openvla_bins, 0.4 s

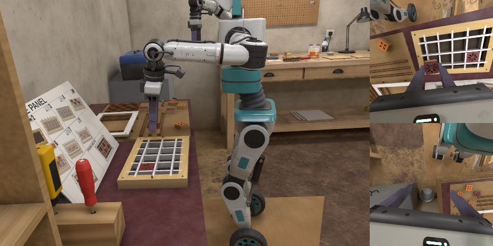R 71 -436 1637, 5 94 35, -23 35 -91, 128. L -110 3 975, -7 88 47, -2 47 -88, 43. Base. Camera 450, -5 -94 -35

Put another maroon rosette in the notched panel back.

128 128 128 128 128 128 255 126 172 104 130 129 131 67 128 128 128
